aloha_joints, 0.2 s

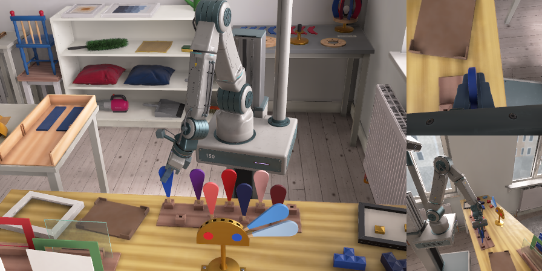R joints 10 19 3 138 -69 32 -46, 412 -153 132, 10 -49 -87, -98 -19 0, 7. Torso joints 535. Base. Camera 1543 388 1025, -81 -28 -51, -31 95 -4
[0.179, 0.331, 0.054, 2.406, -1.204, 0.552, -0.796, 0.06, 0.535, 0.000, 0.000, 0.000]

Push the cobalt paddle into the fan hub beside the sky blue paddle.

[0.205, 0.261, 0.082, 2.393, -1.088, 0.590, -0.932, 0.00, 0.535, 0.000, 0.000, 0.000]
